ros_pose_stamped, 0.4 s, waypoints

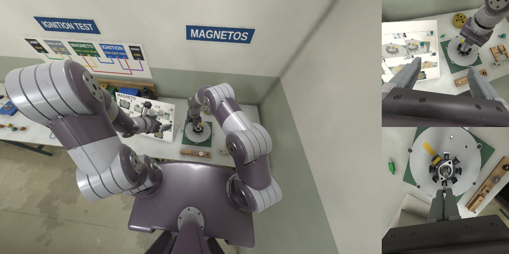R 454 38 938, -2 0 -100, -79 -61 1, 6. L 349 202 1114, 61 -31 -73, -46 -89 0, 94. Base. Camera 9 9 1687, 49 6 -87, 11 -99 0
right_pose: {position: {x: 0.4538, y: 0.0381, z: 0.9384}, orientation: {x: 0.897, y: -0.443, z: -0.006, w: 0.005}}
right_gripper: {position: 0.0062}
left_pose: {position: {x: 0.3488, y: 0.2016, z: 1.1144}, orientation: {x: 0.904, y: -0.219, z: 0.356, w: 0.087}}
left_gripper: {position: 0.0940}
base: {forward: 0.0000, left: 0.0000, turn_left: 0.000}

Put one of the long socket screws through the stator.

right_pose: {position: {x: 0.4617, y: 0.0370, z: 0.9292}, orientation: {x: 0.898, y: -0.441, z: -0.002, w: 0.004}}
right_gripper: {position: 0.0004}
left_pose: {position: {x: 0.3484, y: 0.2017, z: 1.1145}, orientation: {x: 0.904, y: -0.220, z: 0.355, w: 0.087}}
base: {forward: -0.0001, left: 0.0000, turn_left: 0.000}
